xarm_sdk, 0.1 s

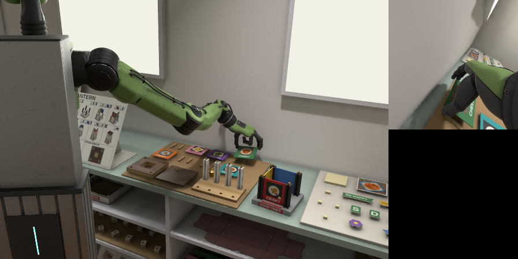R 416 -719 71, 15 -21 -96, -40 -90 14, 80, tips 15 0 124, 24 92 126, 6 97 125, -10 41 59. Base. Camera -986 -328 685, 93 -10 -35, -10 -99 1
arm.set_servo_cartesian([416.4, -718.5, 70.8, 172.0, -13.1, -22.3])
arm.set_gripper_position(705)
arm.move_thumb(14.9, -0.3, 124.1)
arm.move_index(23.6, 91.5, 125.7)
arm.move_middle(6.4, 97.1, 125.1)
arm.move_ring(-9.9, 41.4, 59.4)
base.move(0.0, 0.0, 0.0)

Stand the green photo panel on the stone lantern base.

arm.set_servo_cartesian([408.8, -730.1, 88.4, 163.5, -19.1, -8.8])
arm.set_gripper_position(575)
arm.move_thumb(15.3, 6.5, 125.1)
arm.move_index(23.7, 91.3, 125.7)
arm.move_middle(6.4, 91.1, 125.2)
